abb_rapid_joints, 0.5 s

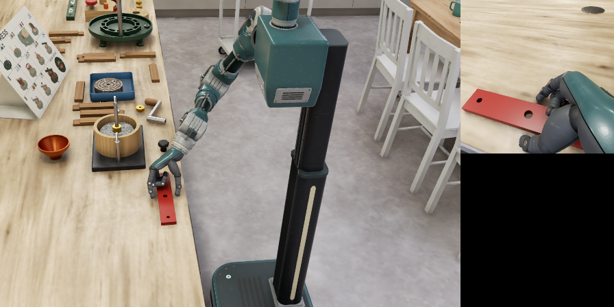R joints 24 27 -70 114 3 -53 92, 396 133 924, -4 62 -79, 100 5 -1, 39, tips 15 10 125, 15 84 126, 6 44 74, -10 40 66, -21 39 59. Torso joints 834. Base. Camera 440 1370 1959, -15 -80 -58, -99 15 6
MoveAbsJ [24.2,27.4,-70.0,114.5,3.1,-53.3,91.7], vmax, fine, tool0;
g_MoveTo 38.9;
Set_thumb [15.2,10.0,124.7];
Set_index [15.2,84.0,125.6];
Set_middle [6.0,43.8,74.4];
Set_ring [-9.7,40.0,66.3];
Set_little [-21.0,38.8,59.2];
Set_torso [834.0];
Set_base [0.0,0.0,0.0];

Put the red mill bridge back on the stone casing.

MoveAbsJ [24.2,27.4,-70.0,114.3,3.2,-53.1,91.7], vmax, fine, tool0;
g_MoveTo 9.6;
Set_thumb [16.1,31.5,122.1];
Set_index [16.9,59.8,122.6];
Set_middle [6.1,43.8,71.9];
Set_ring [-9.7,40.5,63.8];
Set_little [-21.0,39.3,57.2];
